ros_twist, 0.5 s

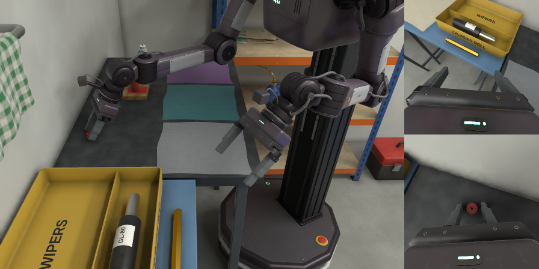R 681 -172 817, 55 -1 -84, -2 -100 0, 44. L 442 262 933, 71 0 -71, 0 -100 0, 110. Base. Camera 773 734 1422, -38 -72 -58, -89 46 1

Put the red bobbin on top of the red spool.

right_twist: {linear: {x: 0.000, y: -0.001, z: 0.000}, angular: {x: 0.00, y: 0.00, z: 0.00}}
right_gripper: {position: 0.036}
left_twist: {linear: {x: 0.000, y: 0.000, z: 0.000}, angular: {x: 0.00, y: 0.00, z: 0.00}}
left_gripper: {position: 0.110}
cmd_vel: {linear: {x: 0.000, y: 0.000}, angular: {z: 0.000}}
